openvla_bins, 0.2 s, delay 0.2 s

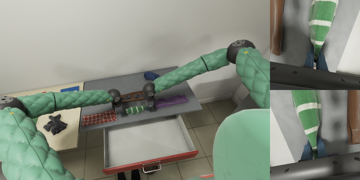R 93 135 1031, 0 66 75, -16 -74 65, 12. L -90 165 1020, 21 62 76, 16 74 -65, 8. Base. Camera 1645, -7 -65 -75

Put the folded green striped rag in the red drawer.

128 128 127 128 128 128 19 128 128 128 128 128 128 11 128 128 128
